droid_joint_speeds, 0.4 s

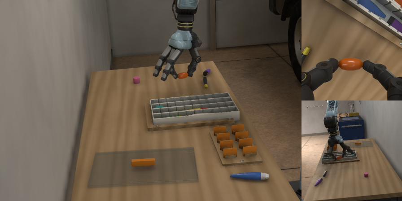R joints -9 91 -61 121 -66 -70 58, 448 -346 96, 12 1 -99, 99 6 12, 46, tips 0 -38 176, 30 105 171, 0 31 178, -30 105 171. Torso joints 810. Camera 1319 1208 723, -39 -84 -38, -89 45 -7

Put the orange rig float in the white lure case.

[-0.42, -0.23, 0.21, 0.07, 0.12, 0.39, 0.90, 0.79, 0.000, 0.000, 0.000, 0.000, 0.000, 0.000, 0.000, 0.000, 0.000, 0.000, 0.000, 0.000, -0.007]
